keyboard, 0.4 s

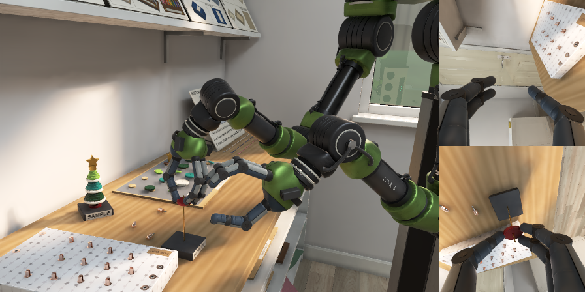R -69 334 772, -6 95 -31, 86 -11 -50, 23, tips 0 -21 145, 12 22 146, -12 17 146. L 6 248 569, -96 13 -26, 13 99 3, 53, tips 0 35 145, 12 -35 146, -12 -35 146. Base. Camera 1265, 1 26 96, 100 -4 0

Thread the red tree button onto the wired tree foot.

R> f48 x15
